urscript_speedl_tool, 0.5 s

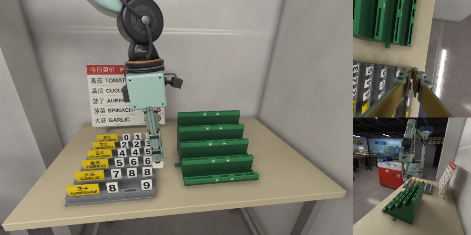R -53 308 421, 8 100 1, 11 0 -99, 5. Base. Camera 456, 1 41 91, 100 -1 0

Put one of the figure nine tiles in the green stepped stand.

speedl(in_tool([0.225, -0.018, 0.045, 0.00, 0.00, 0.00]), a=5)
rq_move(255)
set_base([0.000, 0.000, 0.000])
